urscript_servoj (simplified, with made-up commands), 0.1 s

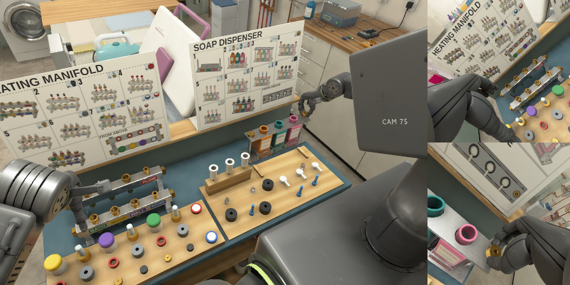R joints 87 62 -108 66 93 -34 7, 616 -465 140, 0 0 -100, 100 0 0, 18, tips 13 23 105, 20 53 105, 5 53 105, -8 35 47, -18 35 43. L joints 136 96 -115 134 78 -79 39, 401 346 332, 0 0 -100, -100 0 0, 81, tips 13 10 103, 18 -89 104, 3 -90 105, -11 -90 102, -24 -88 86. Torso joints 826. Base. Camera 17 250 794, 64 -33 -69, -45 -89 1
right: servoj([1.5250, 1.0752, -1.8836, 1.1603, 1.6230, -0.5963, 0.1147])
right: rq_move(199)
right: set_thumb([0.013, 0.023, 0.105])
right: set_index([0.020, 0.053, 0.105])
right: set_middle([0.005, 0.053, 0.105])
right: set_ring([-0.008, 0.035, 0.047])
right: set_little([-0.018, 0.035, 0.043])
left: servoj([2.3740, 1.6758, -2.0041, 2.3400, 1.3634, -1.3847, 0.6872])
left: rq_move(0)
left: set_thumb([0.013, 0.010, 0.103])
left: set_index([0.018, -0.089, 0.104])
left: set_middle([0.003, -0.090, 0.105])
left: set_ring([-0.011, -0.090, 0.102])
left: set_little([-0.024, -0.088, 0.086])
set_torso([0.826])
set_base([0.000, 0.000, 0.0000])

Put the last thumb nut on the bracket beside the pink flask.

right: servoj([1.5152, 1.0710, -1.8831, 1.1547, 1.6241, -0.5866, 0.1137])
right: rq_move(245)
right: set_thumb([0.014, 0.038, 0.100])
right: set_index([0.019, 0.046, 0.103])
right: set_middle([0.005, 0.046, 0.102])
right: set_ring([-0.008, 0.035, 0.048])
right: set_little([-0.018, 0.034, 0.044])
set_base([0.000, 0.000, -0.0003])
